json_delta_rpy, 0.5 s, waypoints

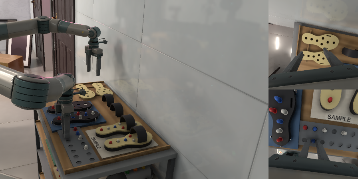R 432 -347 34, -1 1 -100, -1 -100 0, 28. L 746 180 135, 0 0 -100, 32 -95 0, 90. Base. Camera 173 -1457 726, 44 81 -38, 89 -45 7

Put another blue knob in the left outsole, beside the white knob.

{"right": {"position": {"x": -0.1, "y": 0.5, "z": -3.3}, "rotation": {"roll": -0.2, "pitch": -0.3, "yaw": 0.0}, "grip": 0.00}, "left": {"position": {"x": -0.3, "y": 0.0, "z": 0.3}}}
